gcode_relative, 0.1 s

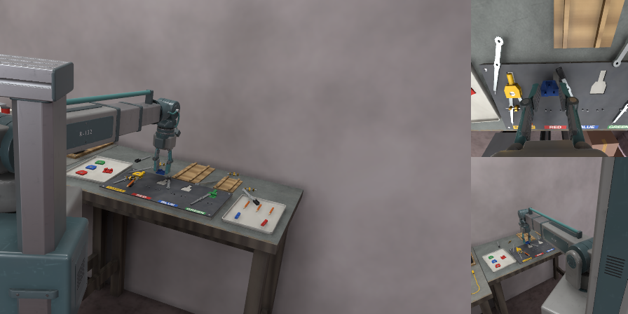R 642 -306 61, 0 1 -100, -41 -91 -1, 33. Base. Camera -797 -334 607, 94 -16 -31, -12 -98 13

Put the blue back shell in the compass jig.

G91 G1 X-12.1 Y-16.8 Z-0.5 A0.1 B0.2 C-0.1 S28.4
